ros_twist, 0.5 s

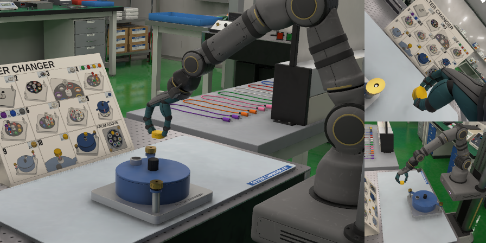R 543 58 118, 1 0 -100, 100 2 1, 27, tips 13 19 104, 20 58 105, 6 59 105. Base. Camera -423 1173 537, 60 -76 -26, -77 -63 4

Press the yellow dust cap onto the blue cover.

twist: {linear: {x: -0.096, y: 0.204, z: 0.035}, angular: {x: 0.00, y: 0.00, z: 0.16}}
gripper: {position: 0.013}
thumb: {thumb_x: 0.000, thumb_y: 0.000, thumb_z: 0.000}
index: {index_x: 0.000, index_y: 0.000, index_z: 0.000}
middle: {middle_x: 0.000, middle_y: 0.000, middle_z: 0.000}
cmd_vel: {linear: {x: 0.000, y: 0.000}, angular: {z: 0.000}}
